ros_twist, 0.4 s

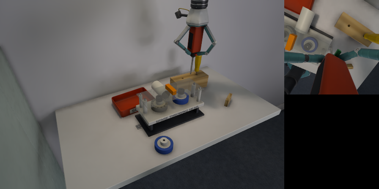R 331 -563 231, 0 -2 -100, -74 -68 2, 25, tips 0 -20 165, 17 10 166, -16 10 166. Base. Camera 260 207 586, 31 -75 -58, -94 -35 -4

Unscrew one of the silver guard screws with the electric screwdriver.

twist: {linear: {x: -0.035, y: 0.066, z: -0.024}, angular: {x: -0.01, y: 0.02, z: 0.00}}
gripper: {position: 0.011}
thumb: {thumb_x: 0.000, thumb_y: 0.000, thumb_z: 0.000}
index: {index_x: 0.000, index_y: 0.000, index_z: 0.000}
middle: {middle_x: 0.000, middle_y: 0.000, middle_z: 0.000}
cmd_vel: {linear: {x: 0.000, y: 0.000}, angular: {z: 0.000}}
